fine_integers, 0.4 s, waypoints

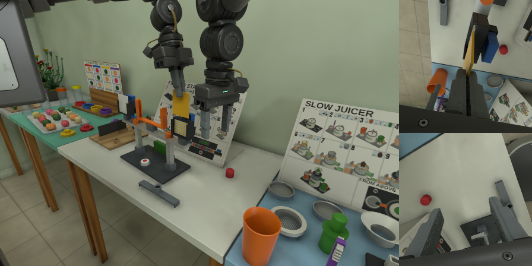R 461 -243 238, 0 0 -100, -100 0 0, 61. L 450 -103 312, 1 -29 -96, 99 17 -4, 2. Base. Camera 109 -587 448, 60 69 -41, 76 -65 2
46127,-24271,23830,-22178,22214,12,6077,45004,-10321,31195,18819,22377,-3289,170,0,0,0

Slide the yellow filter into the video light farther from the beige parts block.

46093,-24314,23833,-22174,22214,16,6077,45051,-10213,29955,18814,22390,-3276,0,-1,0,1
